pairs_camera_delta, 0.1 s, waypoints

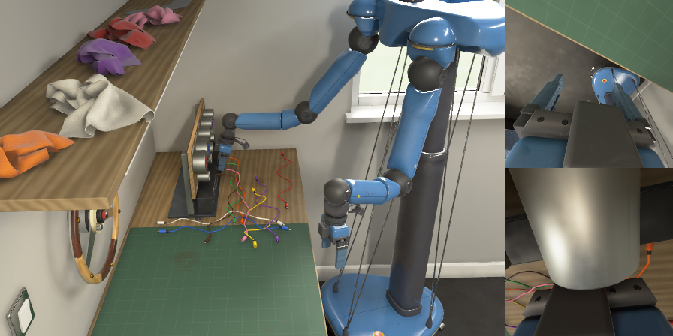R -138 -5 2214, -21 86 47, 0 -48 88, 11. L 248 263 1537, 3 88 48, -27 -46 85, 94. Base. Camera 1958, -3 -88 -48

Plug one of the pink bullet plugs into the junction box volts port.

R: position x=+0 y=-1 z=-1 rotation rx=-0.1 ry=-0.8 rz=+2.1 grip=-11 | L: position x=-4 y=+1 z=+1 rotation rx=+0.0 ry=+0.1 rz=-0.2 | base forward=+0 left=+0 turn_left=+0.0
